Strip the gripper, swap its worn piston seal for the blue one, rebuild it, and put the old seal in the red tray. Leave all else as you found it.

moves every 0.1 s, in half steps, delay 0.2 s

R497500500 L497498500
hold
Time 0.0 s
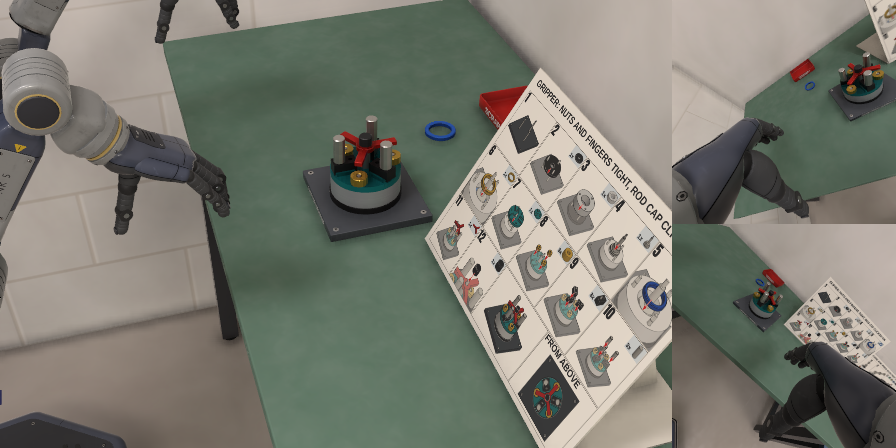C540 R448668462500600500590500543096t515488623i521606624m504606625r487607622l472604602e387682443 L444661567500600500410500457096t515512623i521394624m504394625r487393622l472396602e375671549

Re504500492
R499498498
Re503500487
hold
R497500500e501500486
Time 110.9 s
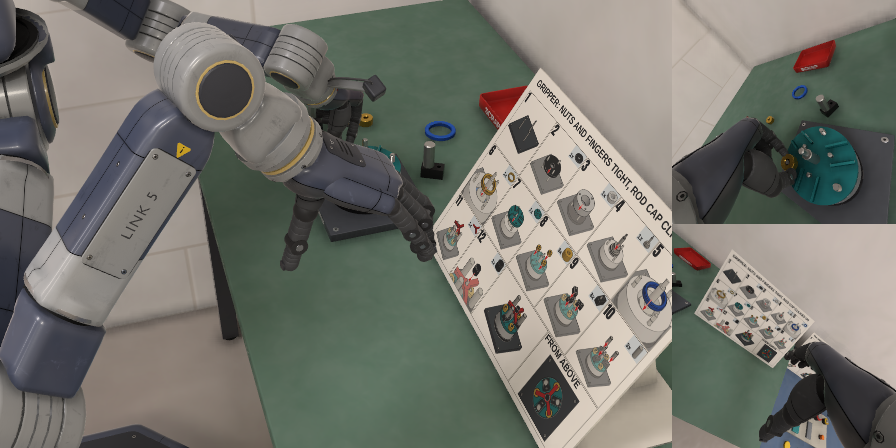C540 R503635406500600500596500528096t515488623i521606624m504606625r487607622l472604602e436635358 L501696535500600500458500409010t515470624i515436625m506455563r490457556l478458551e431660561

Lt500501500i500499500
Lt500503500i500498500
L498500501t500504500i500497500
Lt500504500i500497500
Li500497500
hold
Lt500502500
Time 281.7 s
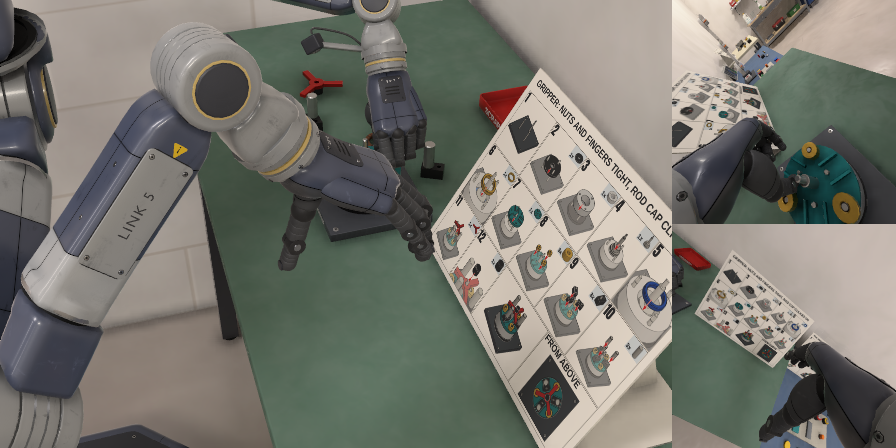C540 R503634406500600500596500528096t515488623i521606624m504606625r487607622l472604602e436635358 L516694521501600497480503598026t515481624i515424625m506456574r490460566l479461560e442636573

L533500512500492500500t498501500e523486484
L532500497499494498500
L524500482t495496499
L516498472t496493499
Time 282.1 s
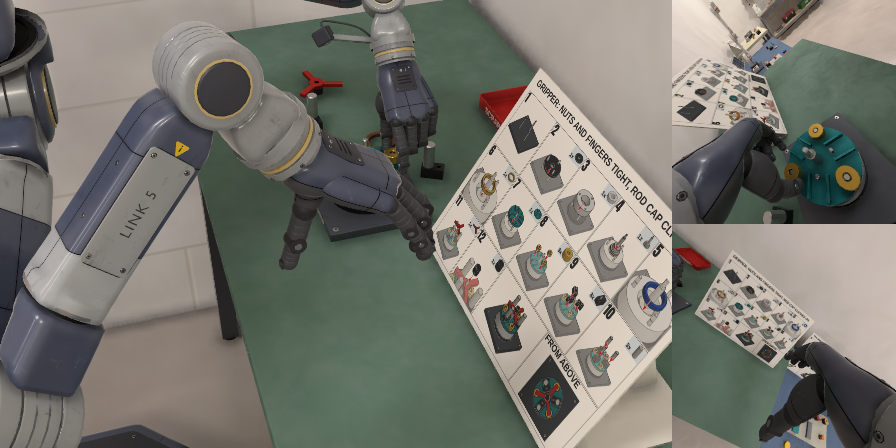C540 R503634406500600500596500528096t515488623i521606624m504606625r487607622l472604602e436635358 L521695527501600496472504596033t518488625i515424625m506456574r490460566l479461560e443634574

L507496458t498491499
L495494450t501490499
L467494460t504490499
L443496485t503498500
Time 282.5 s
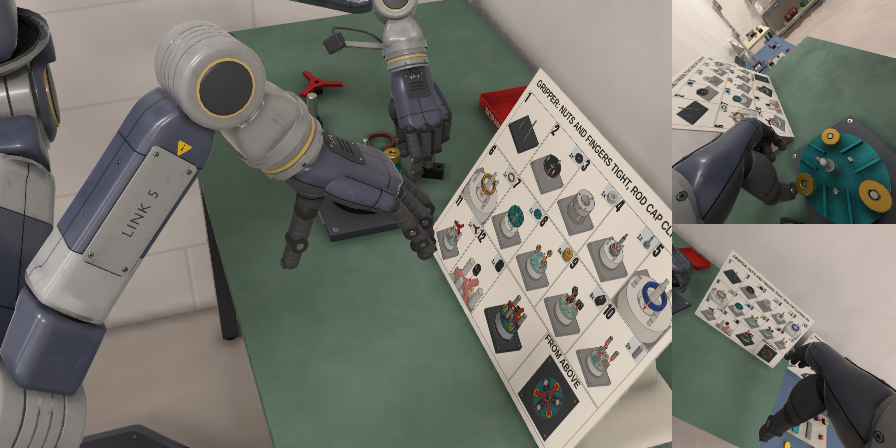C540 R503635407500600500596500528096t515488623i521606624m504606625r487607622l472604602e436635358 L525695523501600496472504596033t510487624i515424625m506456574r490460566l479461560e447634569

L454498523t502502501e466504538
L479500551
L508500550
L525504534t500501500
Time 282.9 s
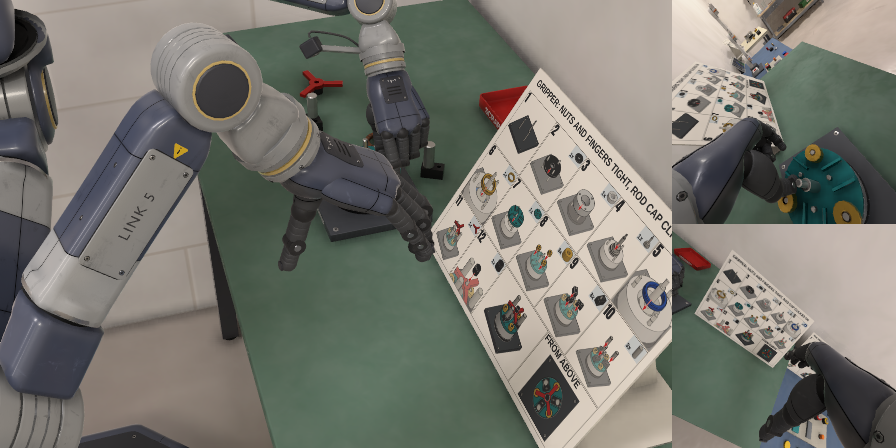C540 R503634406500600500596500528096t515488623i521606624m504606625r487607622l472604602e436635358 L517694521502600497472504596026t514481624i515424625m506456574r490460566l479461560e441636575

L533502515t497502500
L530502499
L524500482t495497500
L517498470t496494499
